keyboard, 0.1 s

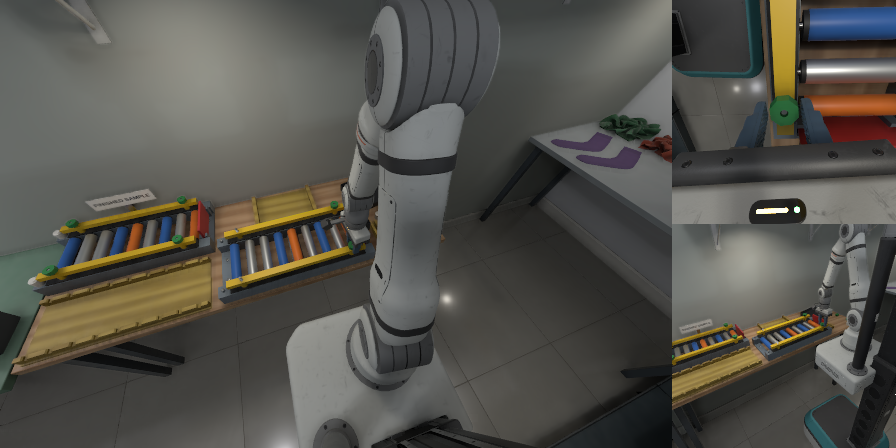R 56 639 407, 0 100 0, -38 0 92, 37. Base. Camera 740, 0 79 61, 100 0 0

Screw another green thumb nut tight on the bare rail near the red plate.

> f1 q12
